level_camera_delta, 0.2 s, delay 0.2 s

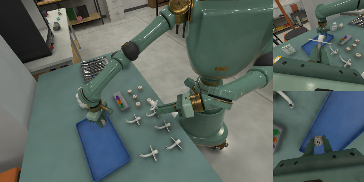R -255 604 436, -3 100 0, -27 -1 -96, 27. L 28 443 356, -94 31 11, 24 41 88, 10. Camera 660, -9 68 73, 99 13 0

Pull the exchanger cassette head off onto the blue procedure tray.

R496512497500500500473 L500500500500500500490
